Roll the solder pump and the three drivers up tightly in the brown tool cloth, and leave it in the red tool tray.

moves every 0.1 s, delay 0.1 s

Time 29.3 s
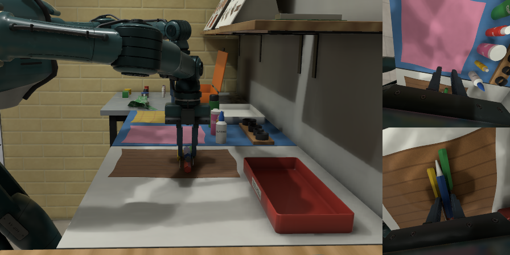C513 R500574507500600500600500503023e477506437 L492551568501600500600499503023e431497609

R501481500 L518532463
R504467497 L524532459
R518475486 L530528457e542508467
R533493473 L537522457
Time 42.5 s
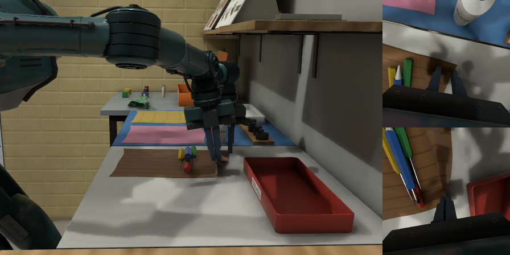C513 R517570486517599501598483503002e478501418 L524578530500600500600500503024e465508573

L496503500500500500490
L495503501500500499493
L495503501500500500495
L495503500
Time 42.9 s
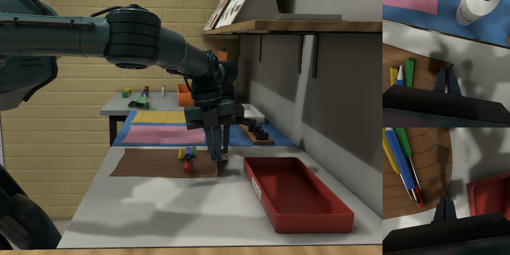C513 R517570486517599501598483503002e478501418 L522578529501600499600499503002e464508575

L494503500500500500495
hold
hold
L497498500
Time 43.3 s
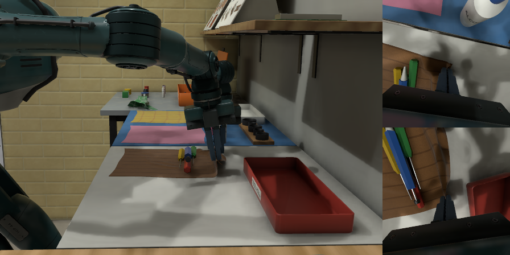C513 R517570486517599501598483503002e478501418 L521578529501600499600499503002e463508576

L494492500501500500500
L492486500501500495500
L490484500500500491500
L489487500499500490500
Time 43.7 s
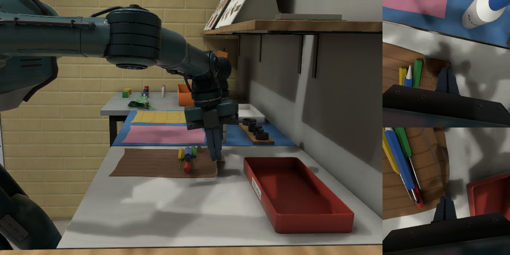C513 R517570486517599501599483503002e478501418 L519575529504600500600496503002e462506579

L490489499499500491500
L494493499500500494500
L498497500
hold
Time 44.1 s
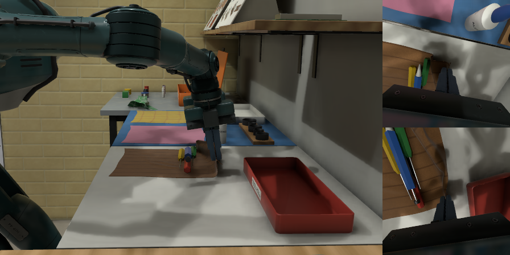C513 R517570486517599501599483503002e478501418 L515570529517598500598483503002e457504586

L500500500
hold
hold
hold
R491495500500500497500 L491495500500500497500
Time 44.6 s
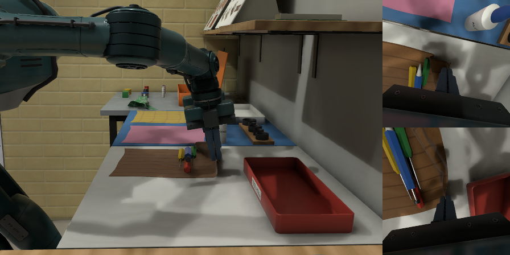C513 R517570486517599501599483503002e478501418 L515570529517599500599483503002e457504586

R482490499500500495500 L482490499500500495500e491491512
R476489499500500494500 L476489499500500494500
R474491499500500495500 L474491499500500495500
R473497499500500497500 L472498499
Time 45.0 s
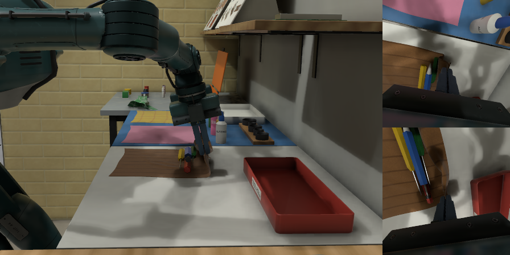C513 R508566486525597501597475503002e478497414 L506566529525597501597475503002e453501592

R473502498 L473503499
R474508498 L475508499500500500500
R477512499 L477511499
R483513500 L482513499
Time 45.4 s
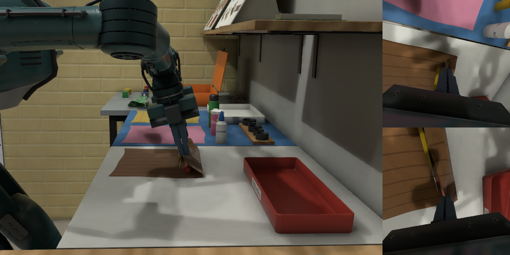C513 R497569485526597501596474503002e477498412 L495568529526596501596474503002e449503595

R488512500 L488512500
R493508500 L494508500
R497503500500500500514 L498502500500500500514
R498499500 L498500500
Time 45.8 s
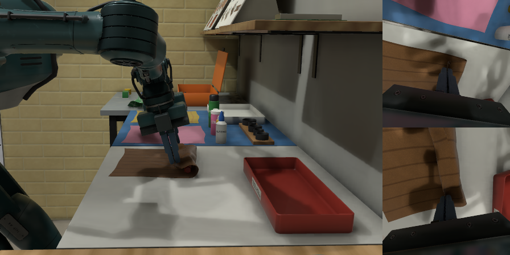C513 R493572485526597501597474503006e477500412 L492572529526597501596474503005e448504596

R497498500 L497499500
R496498500 L496498500
R495496500500500500508 L495496500500500501508
R490491499500500502500 L489491499500500502500
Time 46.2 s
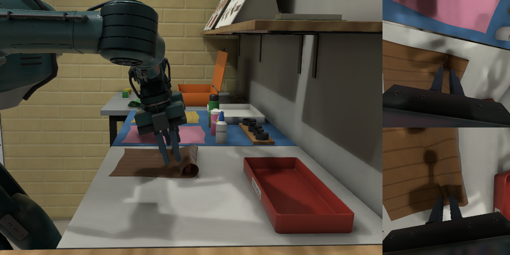C513 R492571485526597501597474503024e477499412 L490571529526597501597474503023e448504596

R482488499499500505500 L481488499500500504500
R468494498499500508500 L468494500499500507500e494493505
R456502499500500510500 L456502499499500510500
R451506498499500511500 L450506499500500512500
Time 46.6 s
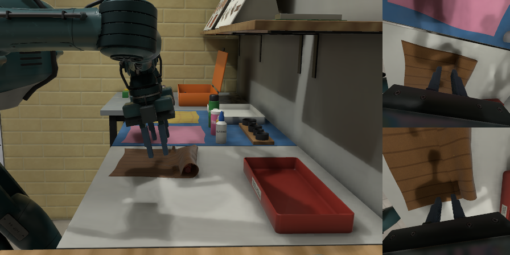C513 R479569485516599501599484503024e477499411 L477568528516599500599484503024e445502599

R452506498499500511500 L450506499500500512500
R460505498500500510500 L459505499500500510500
R470504499500500508500 L470504499500500508500
R483502499 L483503499
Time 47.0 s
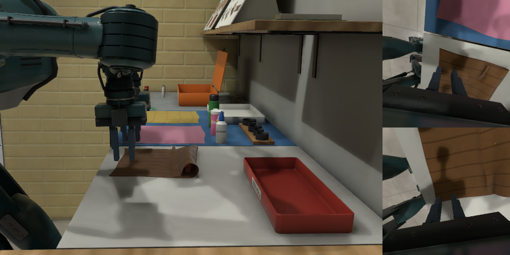C513 R461571484502600500600498503024e477502412 L459570528502600500600498503024e443504600

R493501500 L493501500500500502500
R498501500500500501500 L498500500
hold
hold
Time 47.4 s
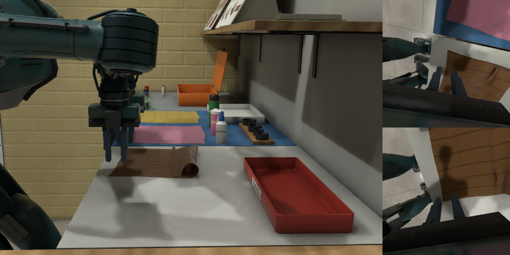C513 R459571484500600500600500503024e477503412 L457571528500600500600500503024e443504601

hold
R500506504e501499505 L503506504
R500512508 L505513508
R500514507 L504515507
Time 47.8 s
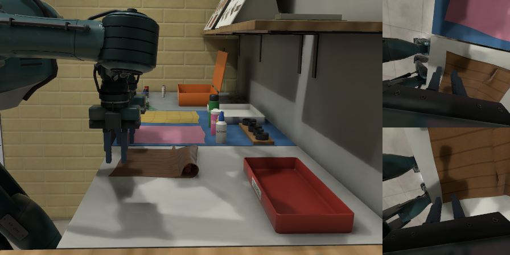C513 R459574486500600500600500503024e478504415 L458573529500600500600500503024e442505601

R500513503 L502513503
R500510501 L500509501
R500507500 L500506500
R500505500 L500505500
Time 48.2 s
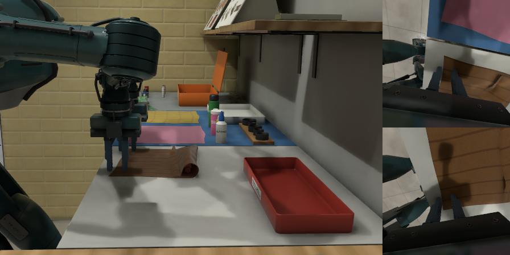C513 R459578486500600500600500503024e478506416 L459577530500600500600500503024e441507602

R500504500 L500504500
L500504500
R501504500500500500490 L500504500500500500490
R502504500 L502503500
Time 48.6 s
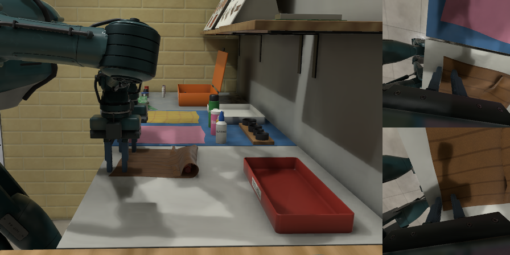C513 R459578487501600500600499503019e478506416 L459578530501600500600499503022e441508602

R503504500500500501490 L503503500500500501485
R504504500500500501493 L504504500
R505504499 L504504501
R505504499499500500495 L505504501500500501495
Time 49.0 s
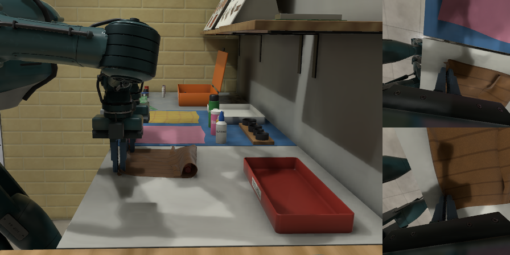C513 R461578487500600500600500503005e478506416 L460578530501600500600499503005e442508601

R506504499 L505504501
hold
R503502499 L502502501
R505495500 L504495501
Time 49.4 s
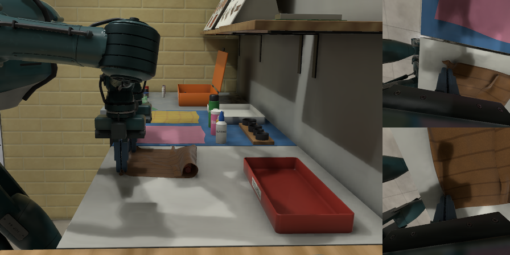C513 R462578487500600500600500503002e478506416 L461578530500600500600500503002e442508601

R508485500 L508485501
R511474500 L510475501e502483500
R513469500 L511470501
R514471500 L512470500
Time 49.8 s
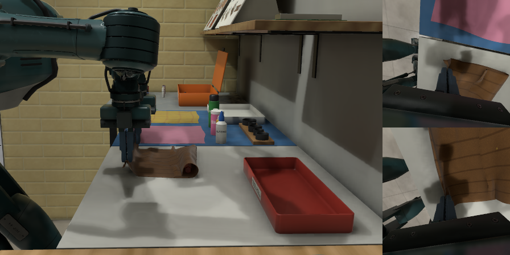C513 R467569487500600500600500503002e478501414 L465568530500600500600500503002e442502601

R512475500 L510474500
R507484500 L506484500
R503493500 L503493501
hold
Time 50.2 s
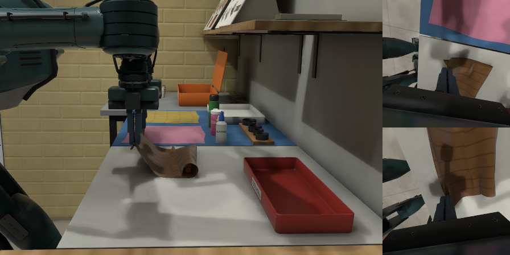C513 R470561487500600500600500503002e477497413 L468561530500600500600500502002e443499601

hold
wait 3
L499501500
R499500499
hold
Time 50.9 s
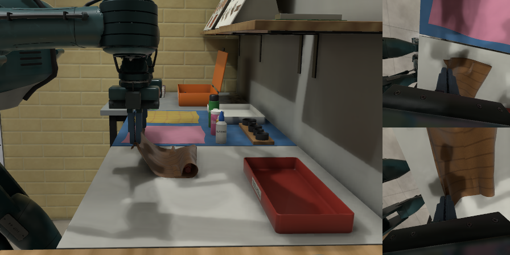C513 R470561487500600500600500503002e477497413 L468561531500600500600500503002e443499601

hold
hold
R512491498500500497500 L512490499500500496500
R525481496500500494500 L525480497500500493500
R532476496500500492500 L532476496501500492500
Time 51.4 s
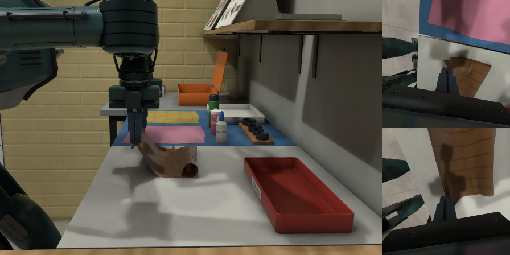C513 R473558486503600500600497503002e477494412 L472558530504600500600496503002e444497600

R533478496500500491500 L534477496501500491500
R536482497500500490500 L537482498501500490500
R538487499501500489500 L539488499500500489500
R540495501501500489500 L541495500500500489500e507497493
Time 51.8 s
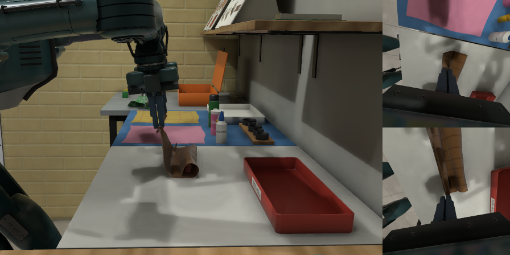C513 R488549485517599500599483503002e476489410 L487549529517599501599483502002e447494597

R541502502500500489500 L542502501500500489500e507499493
R540509502500500490500 L541509502500500489500
R538514502501500490500 L539515502500500490500
R536519501501500492500 L537520501500500492500
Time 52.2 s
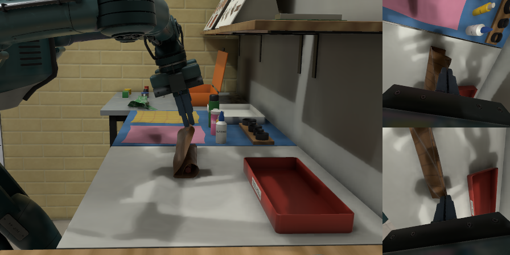C513 R506551485531595501595469503002e477491412 L505551529532595501595468503002e451496594

R533523501500500494500 L534523500501500494500
R529526502 L530526501
R524528502 L526527501500500498500
R519526501501500499500 L521525500
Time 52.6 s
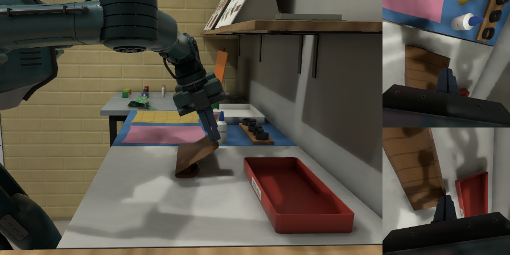C513 R520561485538593500593462503002e478497415 L519561530538593502593462503002e455501589

R515521501 L516521500
R508513501 L508513500
R503505500500500500514 L503505500500500499514e500499500
R501500500 L502500500
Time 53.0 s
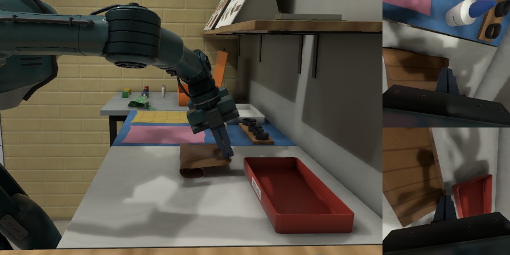C513 R525569486538592501592462503002e478501417 L524568530538592501592462503002e457504586

R503498501 L503498500
R504497501 L504498500
R501496500500500501540 L502496500500500501540
R490493499500500506540e500492499 L489493501500500507540e501499499
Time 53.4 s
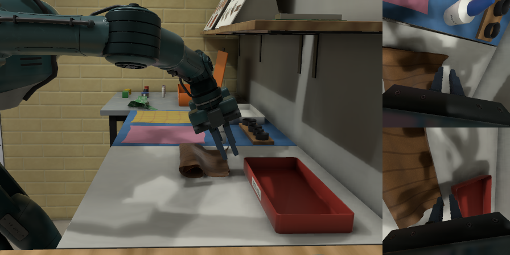C513 R526568486538592501592462502020e478501417 L526568530539592501592461503020e457503586

R476490498499500512540 L474490501500500513540
R463494497499500518540 L459495501499500518540e496491506
R456500496499500521533 L451501501499500521533
R460503496499500519500 L456503501500500519500
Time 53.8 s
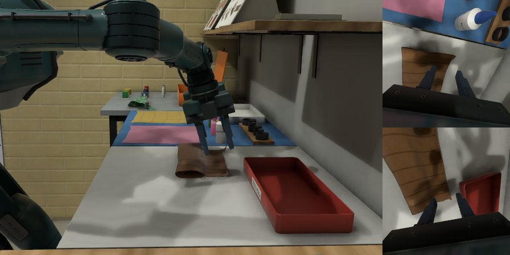C513 R514565485519598500598481503056e478499415 L513565530519598500598481503056e456501588

R470503497499500515500 L468503501500500515500
R483502498500500509500 L482502500500500509500
R493501499500500504500 L492501500500500504500
hold
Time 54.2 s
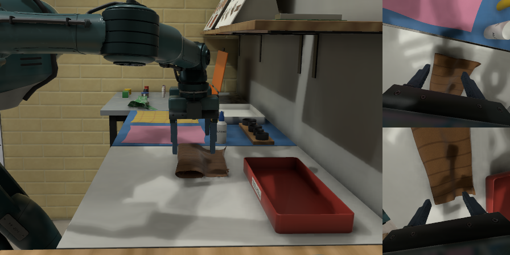C513 R503566484501600500600499503076e478500414 L501566530501600500600499503075e455501589

hold
hold
hold
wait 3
R499511500 L501510499
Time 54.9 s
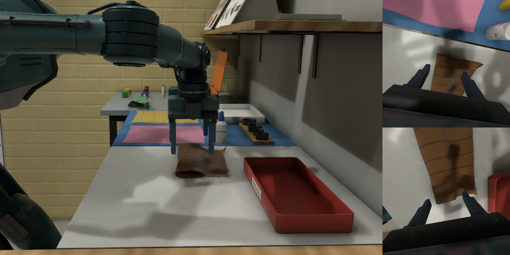C513 R503566484500600500600500503076e478500414 L501566530500600500600500503075e455501589

R498521500 L503521499
R498525500 L502525500
R499522500 L501522501
R500516500 L500516501
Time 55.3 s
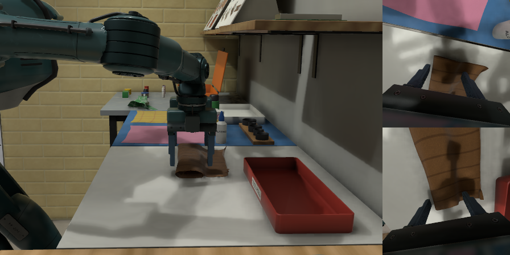C513 R503575484500600500600500503076e478505415 L501575530500600500600500503075e456506588

R500511500 L501511500
hold
R500502500 L500501500
R500501500
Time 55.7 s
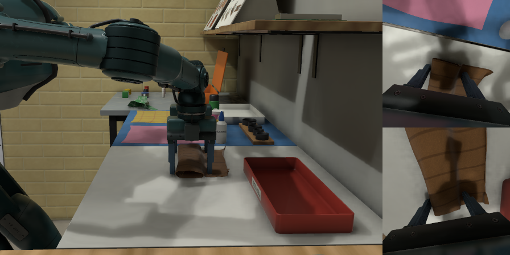C513 R503578484501600500600499503076e478507415 L502578530500600500600500503075e456507587

R500501500500500501494 L500500500500500500494
hold
R500501500500500500494 L500500500500500500494
R499501500500500500494 L500500500500500500494
R499501500500500501494
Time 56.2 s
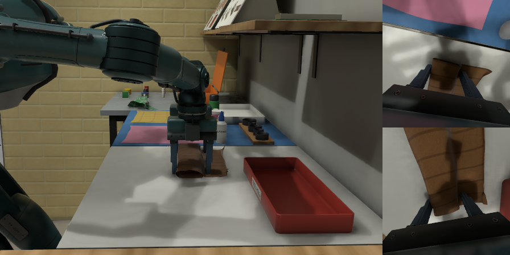C513 R503578484501600500600499503064e478507415 L502578530500600500600500503065e456507587

R499501500500500501494 L500500500500500500494
R500501500500500500494
R500501500500500500494 L500500500500500500494
R500501499500500501494
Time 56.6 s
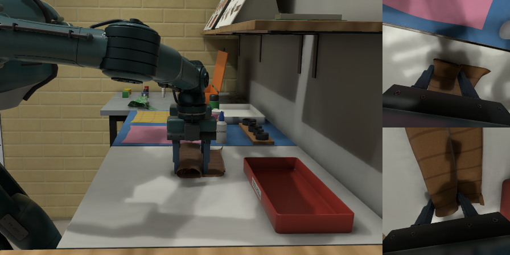C513 R503578484501600500600499503052e478507415 L502578530500600500600500503053e456507587

R499501499500500501494 L500500500500500500494
R499501500500500500494
R500501500500500500494 L500500500500500500494
R500501500500500500494
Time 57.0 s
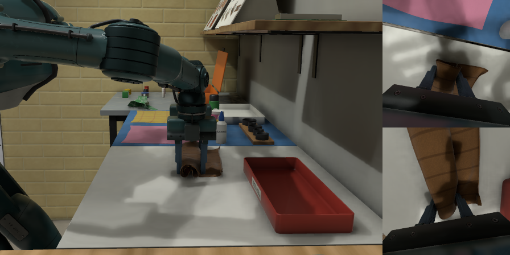C513 R503578484501600500600499503041e478507415 L502578530500600500600500503041e456507587

R500501500500500501494 L500501500500500500494
R500501500500500501494
R500501500500500500494 L500500500500500500494
hold
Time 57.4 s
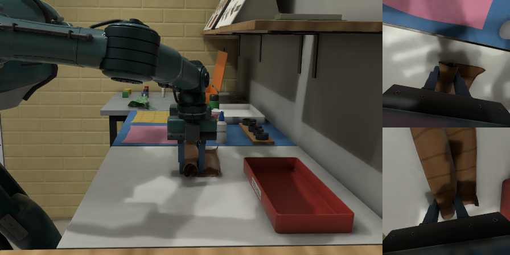C513 R503578484500600500600500503029e478507415 L502578530501600500600499503030e456507587

R499501499500500500494 L500500501500500501494
hold
R500501500500500501494 L500501500500500500494
hold
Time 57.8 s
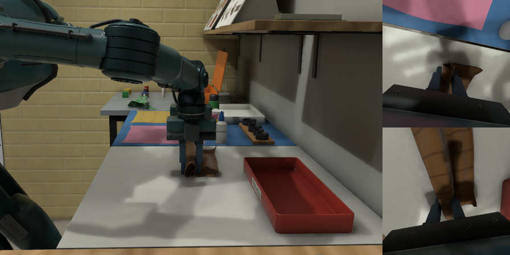C513 R503578484501600500600499503024e477507415 L502578530500600500600500503023e456507587

R500501500500500500494 L500501500500500500494
R501493500 L499493500e500493501
R502479500500500500494 L498479500500500500494
R504469496500500499500 L499469496500500499500
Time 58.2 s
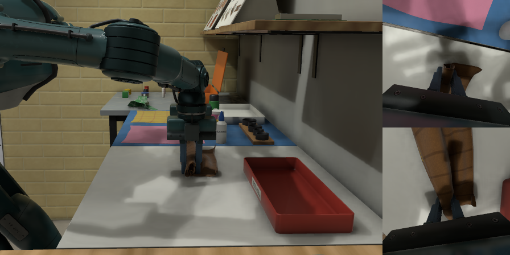C513 R503576484500600500600500503021e478505415 L501576530500600500600500503020e455505588

R505468490500500498500 L502468489500500498500
R508475478500500495500 L506475478500500496500
R512484466500500493500 L511484465500500493494
R514492458500500491500 L513491457501500491500e520494470
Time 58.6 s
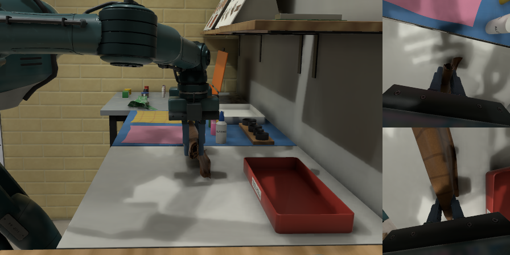C513 R505564477505600500600495504021e476498405 L503564523505600500600495504019e459501583

R515494456501500491500 L514494455500500490500e519494469
R515495456501500491500 L514495455500501490500
R515495456500500490500 L513495456500501491500
R515495456500500490500 L514494456500500491500
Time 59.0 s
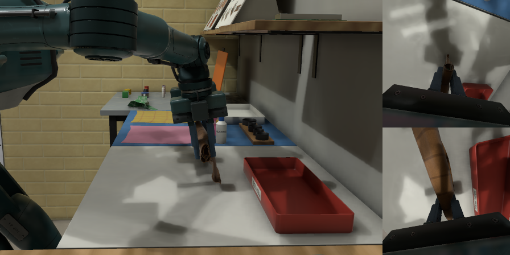C513 R512562458519598501598481504021e469497388 L509561504519598501598481503019e467499569

R515494457500500491500 L514494456500500490500
R515494457501500491500 L514494455500500490500e510495462
R514494457501500491494e475498469 L514494455500500490500
R513495459500500491500e475497472 L513494459500500491500
